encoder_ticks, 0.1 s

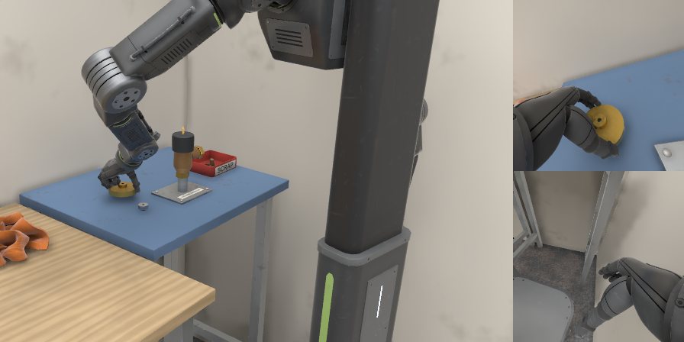R joints -19 10 -4 30 -32 29 59, 106 -242 635, -7 36 -93, 98 -15 -13, 81, tips 13 -10 103, 18 89 104, 3 90 105, -11 90 102, -24 88 86. L joints 34 46 -84 84 -7 -39 127, 491 230 855, 19 -34 -92, -87 -48 0, 68, tips 13 1 104, 20 -79 105, 5 -80 105, -8 -33 50, -18 -33 46. Torso joints 931. Base. Camera -701 929 1402, 67 -66 -34, -69 -72 6
1826,2164,2008,2389,1685,2377,2721,81,13,-10,103,18,89,104,3,90,105,-11,90,102,-24,88,86,2438,2569,1092,3004,1974,1605,3498,68,13,1,104,20,-79,105,5,-80,105,-8,-33,50,-18,-33,46,931,0,0,2048

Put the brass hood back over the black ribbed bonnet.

1830,2163,2009,2382,1686,2380,2718,81,13,-10,103,18,89,104,3,90,105,-11,90,102,-24,88,86,2449,2576,1080,3017,1980,1598,3502,53,14,-15,105,19,-70,106,5,-73,106,-8,-34,48,-18,-34,44,932,0,0,2048
